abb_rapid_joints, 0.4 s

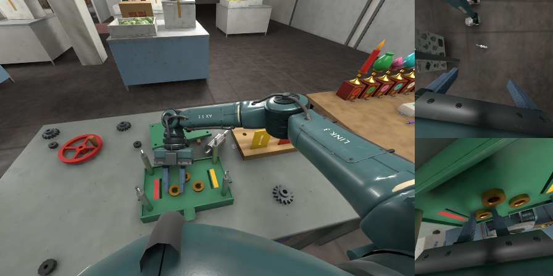R joints 80 6 -102 68 -53 88 -110, 363 34 851, -67 15 -73, -24 -97 2, 36. L joints 93 129 -114 62 100 -87 7, -60 692 832, -9 -29 -95, -96 26 1, 110. Torso joints 372. Base. Head -12 45. Camera 109 -17 1302, 70 -14 -70, -20 -98 0
T_ROB_R: MoveAbsJ [79.9,6.4,-102.3,67.9,-53.1,87.8,-109.5], vmax, fine, tool0;
T_ROB_R: g_MoveTo 35.7;
T_ROB_L: MoveAbsJ [92.6,128.8,-113.9,62.2,100.5,-87.4,6.8], vmax, fine, tool0;
T_ROB_L: g_MoveTo 110.0;
Set_torso [371.5];
Set_base [0.0,0.0,0.0];
Set_head [-11.6,44.7];

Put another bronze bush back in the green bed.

T_ROB_R: MoveAbsJ [79.7,6.3,-102.2,67.7,-53.1,87.8,-109.9], vmax, fine, tool0;
T_ROB_R: g_MoveTo 50.7;
Set_base [0.0,0.1,0.0];
